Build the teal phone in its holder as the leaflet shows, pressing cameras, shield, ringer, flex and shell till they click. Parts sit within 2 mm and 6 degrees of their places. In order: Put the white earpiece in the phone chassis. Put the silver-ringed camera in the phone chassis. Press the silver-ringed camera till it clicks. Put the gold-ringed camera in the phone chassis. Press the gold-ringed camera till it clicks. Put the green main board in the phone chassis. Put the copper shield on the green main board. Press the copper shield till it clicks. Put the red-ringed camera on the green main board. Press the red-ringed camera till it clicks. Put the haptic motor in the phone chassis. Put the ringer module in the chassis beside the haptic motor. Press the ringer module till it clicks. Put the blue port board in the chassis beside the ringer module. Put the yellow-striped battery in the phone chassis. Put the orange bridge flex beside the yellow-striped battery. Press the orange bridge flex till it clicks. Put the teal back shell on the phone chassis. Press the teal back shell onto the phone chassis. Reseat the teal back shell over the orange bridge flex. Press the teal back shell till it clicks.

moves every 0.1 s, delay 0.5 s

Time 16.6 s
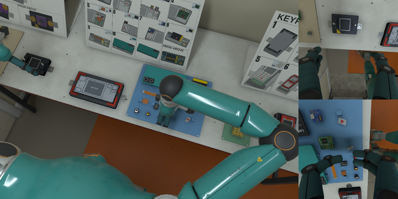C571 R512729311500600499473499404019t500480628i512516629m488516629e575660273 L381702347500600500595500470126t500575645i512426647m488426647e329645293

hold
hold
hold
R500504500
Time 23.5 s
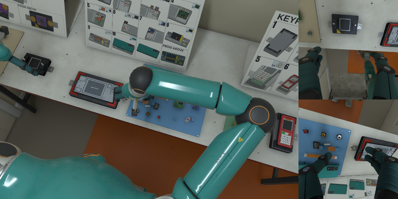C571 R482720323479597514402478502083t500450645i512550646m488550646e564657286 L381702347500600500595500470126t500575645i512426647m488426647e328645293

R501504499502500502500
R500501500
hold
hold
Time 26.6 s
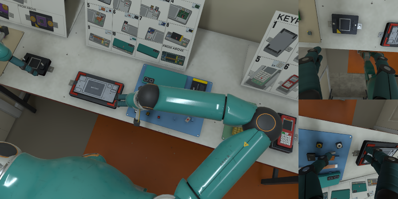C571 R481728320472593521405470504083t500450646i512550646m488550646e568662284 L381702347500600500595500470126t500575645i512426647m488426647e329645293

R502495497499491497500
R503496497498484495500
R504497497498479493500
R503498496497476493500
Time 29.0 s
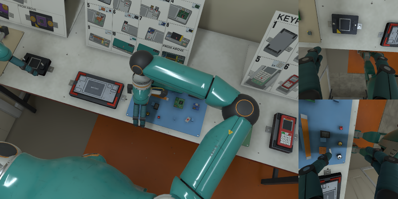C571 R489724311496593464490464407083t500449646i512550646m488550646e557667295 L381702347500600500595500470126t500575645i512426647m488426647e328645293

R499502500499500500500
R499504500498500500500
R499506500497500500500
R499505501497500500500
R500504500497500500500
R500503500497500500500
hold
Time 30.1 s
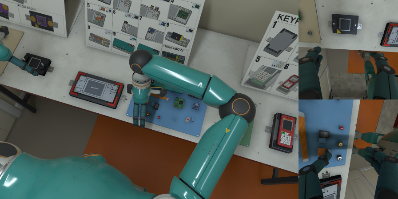C571 R489726311496591459490459409083t500449646i512550646m488550646e555669296 L381702347500600500595500470126t500575645i512426647m488426647e329645293

R499500497
R499500497
R500499497
R500499497
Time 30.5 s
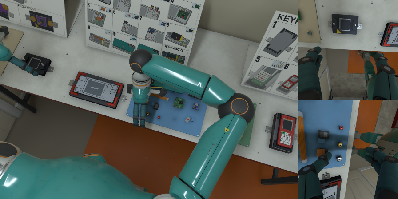C571 R489727311496591458490458410083t500450646i512550646m488550646e555669296 L381702347500600500595500470126t500575645i512426647m488426647e328645293

R500499497
R500499497
R500499497
R499497498
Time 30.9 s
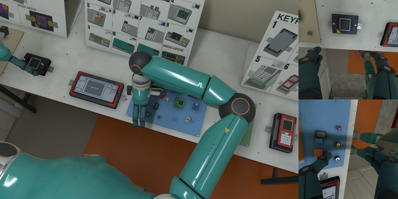C571 R488726309496591458490458410083t500450645i512550646m488550646e555668296 L381702347500600500595500470126t500575645i512426647m488426647e329645293

R499494499
R500491501
R501490502
hold
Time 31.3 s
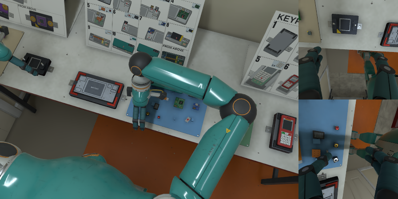C571 R488726308496591458490458410083t500450645i512550646m488550646e556668295 L381702347500600500595500470126t500575645i512426647m488426647e329645293

R500498501
hold
hold
hold
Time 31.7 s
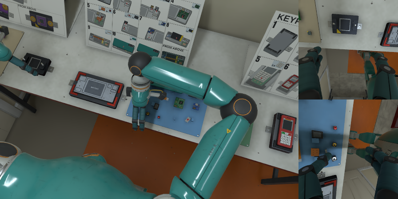C571 R488723308496591458490458410083t500450645i512550646m488550646e556667295 L381702347500600500595500470126t500575645i512426647m488426647e329645293

R500501501500505497500t500508497i500491496m500491496
R500502502501511495500t500512492i500487491m500488491
R500502503502518492500t500511491i500486487m500486487
R500502503502524490500t500509490i500488488m500488488e500489498
R500501503502528488500t500510491i500489492m500489492
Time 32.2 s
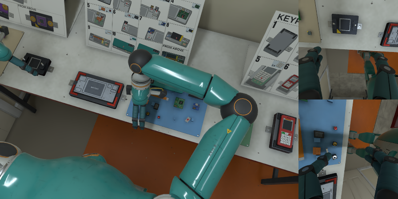C571 R488722308496591458490458410083t500450645i512550646m488550646e556666295 L381702347500600500595500470126t500575645i512426647m488426647e329645293

R500501503503531487500i500490497m500490497
R501502503503532487500i500490499m500490499
R501502503503532488500t500503499i500495500m500495500e500487497
R500502503503533489500t500505500i500495500m500495500
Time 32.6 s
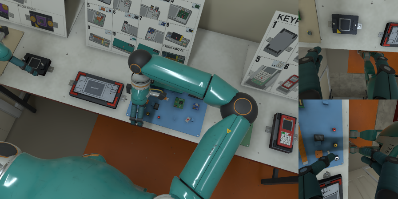C571 R488723309497592460468461413056t500462637i512535636m488535636e555664295 L381702347500600500595500470126t500575645i512426647m488426647e328645293

R500501502503533489500t500508500i500496500m500496500
R500501502503533489500t500505500
R500502503503533489500t500504500e498489499
R501502503503533490500t500503500
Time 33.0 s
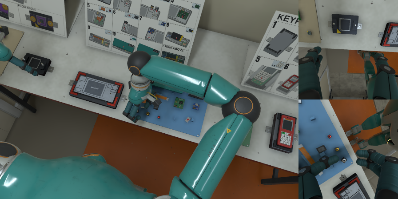C571 R489724311498594465426475437035t500471629i512523631m488523631e555659294 L381702347500600500595500470126t500575645i512426647m488426647e328645293

R500502503503533491500t500500499i500499500m500499500
R500502503503534491500t500503498i500496498m500496498e498488497
R501501503503534491500t500501500i500499500m500499500
R500501502504534492500t500502501i500501500m500501500
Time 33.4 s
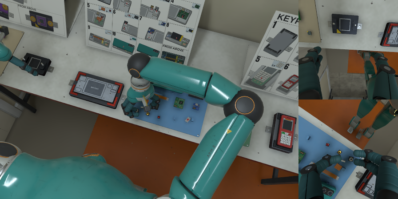C571 R489724312498596470402492480024t500477629i512518631m488519631e555655293 L381702347500600500595500470126t500575645i512426647m488426647e328645293

R500502502504534492500i500502501m500502501
R501503502503534493500e495488498
R500502503503534493500
R500501503504534494500
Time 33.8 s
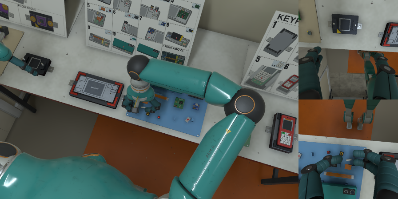C571 R489725313499597476405506530020t500480628i512516630m488516630e554650292 L381702347500600500595500470126t500575645i512426647m488426647e329645293

R500502503504534494500
R501502503504535495500
R500502503504535495500e496489497
R500502502503535496500
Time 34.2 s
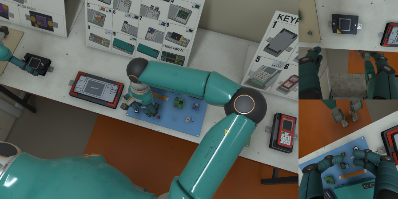C571 R489726315499598481433513573020t500481630i512518630m488518631e552645291 L381702347500600500595500470126t500575645i512426647m488426647e328645293

R499502502503534496500
R500502503504534497500e494488497
R501502502504535497500
R501502502504535497500
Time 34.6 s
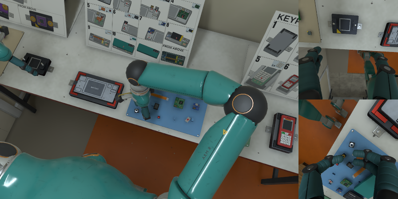C571 R489727316500599487479513597020t500481630i512518630m488518631e551641290 L381702347500600500595500470126t500575645i512426647m488426647e328645293

R500502502504535498500
R500502503504535499500
R500503502504535499500e492489498
R500502502504534499500
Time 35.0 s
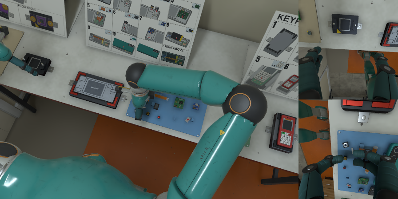C571 R489728317500600492530508595020t500481630i512518630m488518631e549637289 L381702347500600500595500470126t500575645i512426647m488426647e328645293

R500502503504534499500
R500503502504532500500
R500503502504528501500e492492498
R500502502503522501500
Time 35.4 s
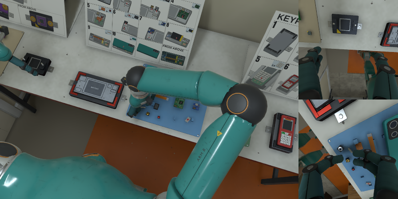C571 R490729318501600497574501567020t500481630i512518631m488518631e546633288 L381702347500600500595500470126t500575645i512426647m488426647e328645293

R500503502502516500500
R500503502501509500500
R500503501
R501502500500501500500
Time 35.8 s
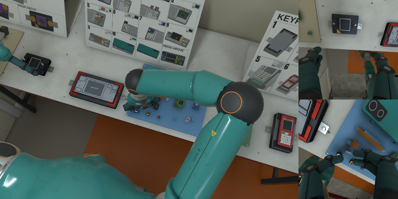C571 R490730319502600503597497524020t500481630i512518630m488518631e543629288 L381702347500600500595500470126t500575645i512426647m488426647e328645294

hold
R500500500
hold
hold
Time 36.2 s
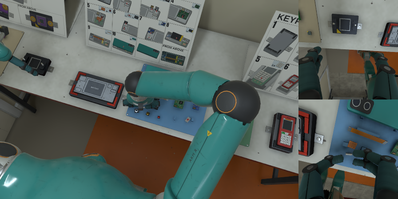C571 R490732320502600505600497504020t500481630i512518630m488518631e541629288 L381702347500600500595500470126t500575645i512426647m488426647e328645293

R501504500
R501508500501500501500
R501509500
R501507500
R501506500500500501500
hold
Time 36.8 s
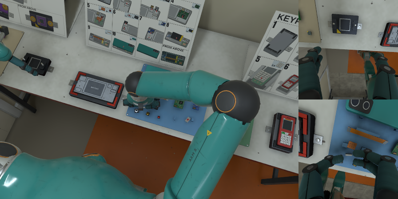C571 R490732320503600505600497503020t500481630i512518630m488518631e541629288 L381702347500600500595500470126t500575645i512426647m488426647e328645293

hold
R500500500
hold
hold
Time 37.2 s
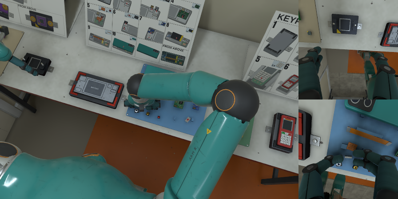C571 R490736320502600506600498503020t500481630i512518630m488518631e542631289 L381702347500600500595500470126t500575645i512426647m488426647e328645293

hold
Rt500505500i500495500m500495500
hold
Rt500505500i500495500m500495500
Rt500503500i500495500m500495500
Rt500499499i500500499m500499499
Rt500500498i500500499m500498498
Rt500502498i500499499m500497498
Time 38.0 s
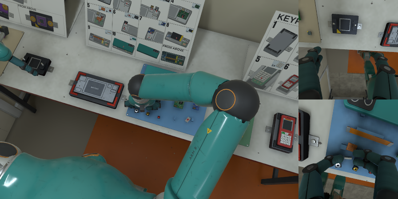C571 R490736320501600506600499503016t500483630i512516631m488516631e542631289 L381702347500600500595500470126t500575645i512426647m488426647e328645293

hold
R500499500
R500497500
R500492500
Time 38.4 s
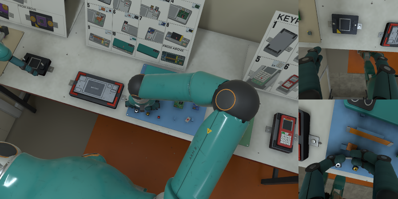C571 R490736320501600506600499503011t500485630i512512630m488514631e542631289 L381702347500600500595500470126t500575645i512426647m488426647e328645293

R500487500
R500487500
R500492500
R500497500
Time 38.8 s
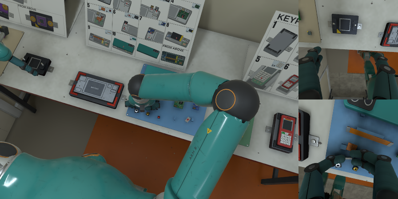C571 R490736320501600506600499503011t500485629i512511629m488514631e542631289 L381702347500600500595500470126t500575645i512426647m488426647e328645293

Re497496499
hold
hold
R500500500500501500500
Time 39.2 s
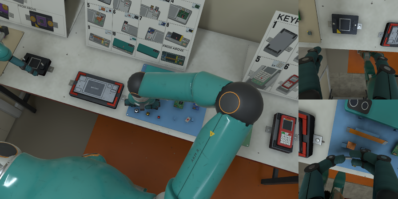C571 R490731320501600506600499503010t500485629i512510629m488514631e544629287 L381702347500600500595500470126t500575645i512426647m488426647e328645293

hold
hold
R510498497503496503500
R521496494505492505500
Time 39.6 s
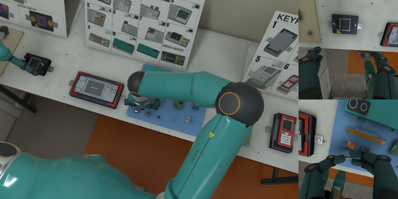C571 R490731320501600506600499503010t500485629i512510629m488514631e543628287 L381702347500600500595500470126t500575645i512426647m488426647e328645293

R526495491508489508500e549511469
R526495491510487509500e555519463
R527496492512486509500e553520456
R526496492513486509500e545518451
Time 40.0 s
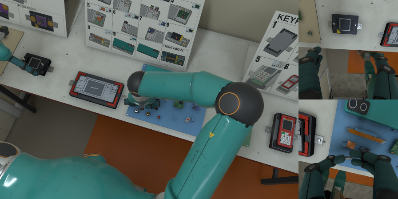C571 R491731320500600506600499503010t500485629i512510629m488514631e545628285 L381702347500600500595500470126t500575645i512426647m488426647e328645293

R525497491513486509500e540521448
R525497491514486508500e538528444
R527498492514487507500e533531441
R527498492515487507500
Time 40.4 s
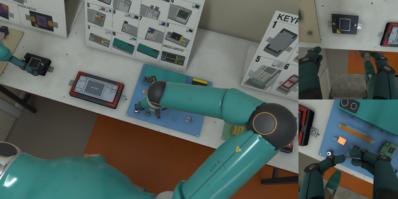C571 R501728317486597518597510521010t500485629i512510629m488514631e567634269 L381702347500600500595500470126t500575645i512426647m488426647e329645293

R526499491515487507500
R526499491516487506500
R524501493516489505500
R522502493515490505500
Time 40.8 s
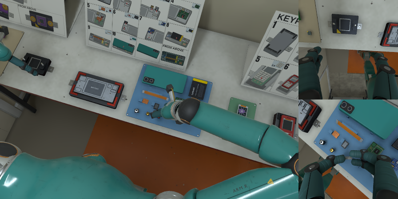C571 R512727314469589533589515543010t500485629i512510629m488514631e582645245 L381702347500600500595500470126t500575645i512426647m488426647e329645293

R521503493514491504500
R520504494514492503500
R518505495514492503500
R514507496513493503500
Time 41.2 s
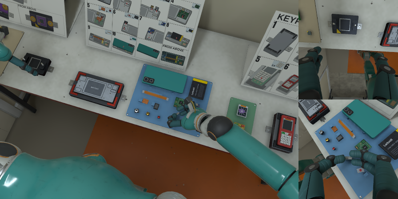C571 R523726310453576545578511562010t500485629i512510629m488514631e586656221 L381702347500600500595500470126t500575645i512426647m488426647e329645293

R510509497512494502500
R506508498508496501500t500502500m500496498e500501500
R502505499504498500500e501497503
hold
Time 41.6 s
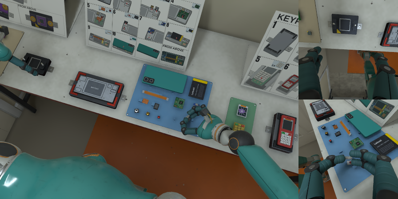C571 R531727307443562554569501572010t500485629i512510629m488514631e585660210 L381702347500600500595500470126t500575645i512426647m488426647e329645293

R500500501
R500501500500500500500
hold
hold
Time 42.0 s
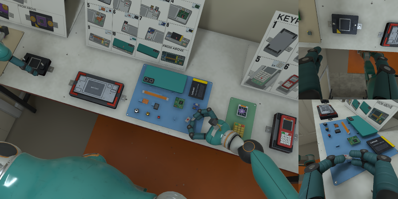C571 R535730306438553558564492576010t500485630i512510629m488514631e585662209 L381702347500600500595500470126t500575645i512426647m488426647e329645293

R500502502499501499500
R500505503499502499500
R500505503499502498500
R500504502499502498500
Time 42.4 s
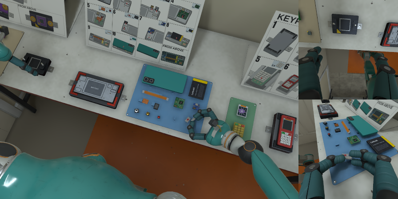C571 R535730306438552558564492576010t500485630i512510629m488514631e585662209 L381702347500600500595500470126t500575645i512426647m488426647e328645294

R500503501499502498500
R500502500
R500501500499501499500
hold
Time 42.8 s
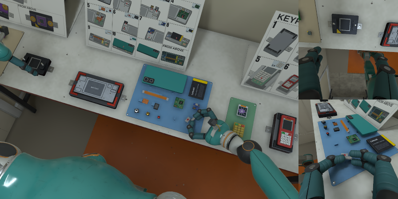C571 R535732307440554559566492575010t500485630i512510629m488514631e586661211 L381702347500600500595500470126t500575645i512426647m488426647e328645293

hold
hold
hold
Rt500501499m500498499
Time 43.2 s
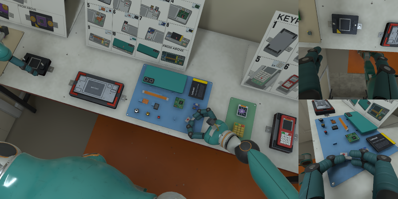C571 R536733308442556559567491574010t500485630i512510629m488514631e586660211 L381702347500600500595500470126t500575645i512426647m488426647e328645293

Rt500499500m500499500
Rt500498500i500502500m500502500
Rt500497500i500503500m500503500
Rt500496500i500506500m500505500
Ri500506501
Rt500499499
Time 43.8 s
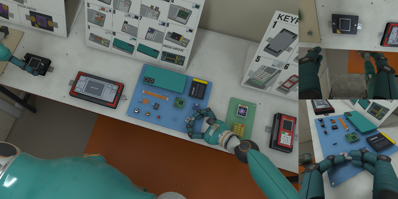C571 R536733308442556559567491574011t500484630i512510629m488513631e586660211 L381702347500600500595500470126t500575645i512426647m488426647e328645293

hold
R500499499
R501498499
R502495498
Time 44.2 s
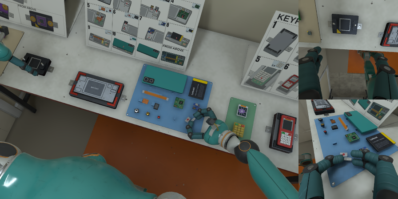C571 R536733308442556559567491574019t500481630i512515630m488517631e586660211 L381702347500600500595500470126t500575645i512426647m488426647e328645293

R504490497e497499490
R504491496e497498491
R502496498
hold
